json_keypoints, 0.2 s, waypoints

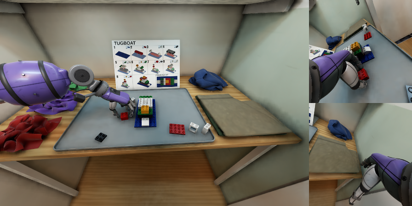R 513 -335 166, 0 0 -100, 99 -14 0, 96, tips 15 -12 123, 21 106 124, 4 106 125, -13 107 122. L 468 279 26, 0 0 -100, -55 84 0, 39, tips 15 -19 124, 24 -74 125, 6 -74 125, -10 -40 66. Base. Head 21 39. Camera 204 30 369, 72 27 -63, 35 -94 0
{"right": {"points": [513.2, -335.1, 285.5, 456.0, -327.0, 165.5, 570.9, -342.7, 165.6], "thumb": [14.9, -12.1, 123.1], "index": [21.1, 105.7, 124.2], "middle": [4.0, 106.3, 125.3], "ring": [-12.5, 106.7, 121.6]}, "left": {"points": [467.4, 278.7, 145.7, 451.6, 303.8, 25.7, 484.1, 254.0, 25.7], "thumb": [15.0, -19.3, 124.3], "index": [23.5, -73.8, 125.3], "middle": [6.3, -73.8, 125.1], "ring": [-10.0, -40.3, 66.2]}, "base": [0.0, 0.0, 0.000], "head": [0.360, 0.688]}

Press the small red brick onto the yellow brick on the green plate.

{"right": {"points": [513.3, -335.1, 285.5, 456.0, -327.0, 165.4, 570.9, -342.8, 165.6]}, "left": {"points": [468.4, 279.0, 144.7, 455.3, 300.0, 24.7, 482.3, 258.5, 24.7], "thumb": [15.0, -25.3, 124.3], "index": [23.5, -68.8, 125.3], "middle": [6.3, -68.8, 125.1], "ring": [-10.0, -40.3, 66.6]}}
